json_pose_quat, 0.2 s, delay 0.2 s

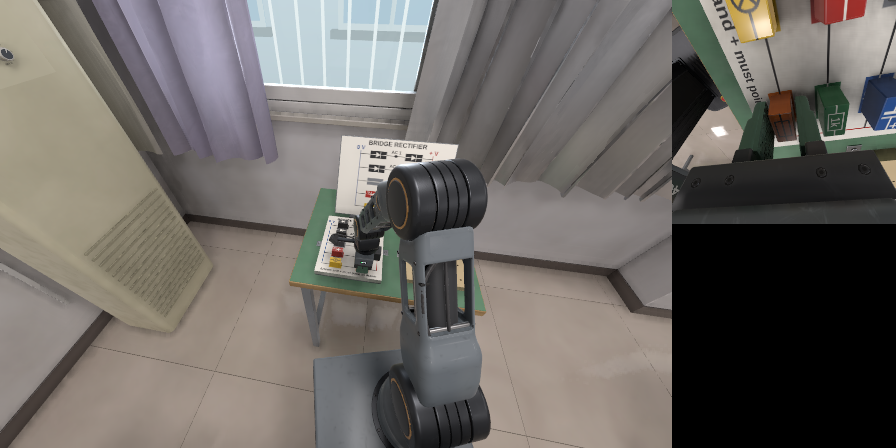R 445 28 864, 0 0 -100, 96 -27 0, 25. Base. Camera 19 158 1529, 68 -7 -73, -10 -99 0
{"arm": {"position": [0.445, 0.028, 0.864], "rotation": [0.000, 0.798, 0.603, 0.002], "gripper": 0.025}, "base": [0.000, 0.000, 0.000]}

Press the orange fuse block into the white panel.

{"arm": {"position": [0.444, 0.026, 0.902], "gripper": 0.030}}
